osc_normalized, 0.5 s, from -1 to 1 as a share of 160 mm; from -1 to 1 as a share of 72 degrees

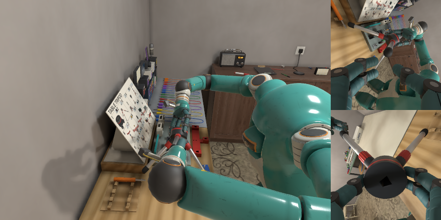R 447 14 253, 3 88 -47, 48 -42 -77, 56, tips 0 -39 145, 12 35 146, -12 34 146. L 458 258 340, -4 -88 -47, -39 -43 82, 23, tips 0 20 144, 12 -20 146, -12 -20 146. Base. Camera 453 751 747, 6 -88 -47, -100 -8 1

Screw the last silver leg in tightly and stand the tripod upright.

[0.016, 0.132, -0.048, -0.138, 0.318, -0.211, 0.35, 0.000, 0.000, 0.000, 0.000, 0.000, 0.000, 0.000, 0.000, 0.000, -0.045, 0.289, -0.130, 0.285, 0.162, 0.163, 0.55, 0.000, 0.075, 0.027, 0.000, -0.050, 0.018, 0.000, -0.055, 0.024, 0.000, 0.000, 0.000]
